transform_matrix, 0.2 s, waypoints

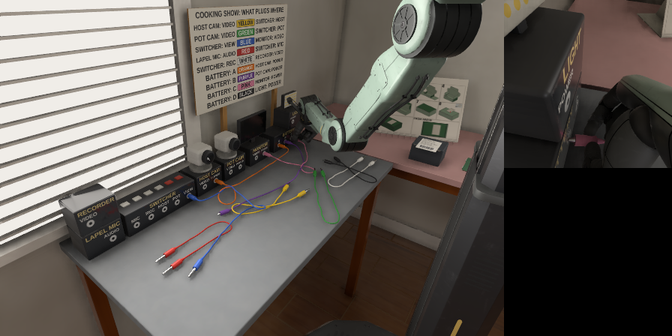R 568 -547 23, 48 6 -88, -27 -94 -21, 0, tips 15 42 128, 25 66 131, 8 54 76, -14 52 67. Base. Camera 24 727 635, 46 -75 -48, -85 -53 1
matrix: 0.836 -0.274 0.475 0.568 -0.339 -0.939 0.055 -0.547 0.431 -0.207 -0.878 0.023; gripper: 0.000; thumb: 0.015 0.042 0.128; index: 0.025 0.066 0.131; middle: 0.008 0.054 0.076; ring: -0.014 0.052 0.067
base: 0.000 0.000 0.000

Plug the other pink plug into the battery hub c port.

matrix: 0.836 -0.274 0.475 0.572 -0.339 -0.939 0.055 -0.547 0.431 -0.207 -0.878 0.024; thumb: 0.024 0.065 0.116; index: 0.030 0.044 0.115
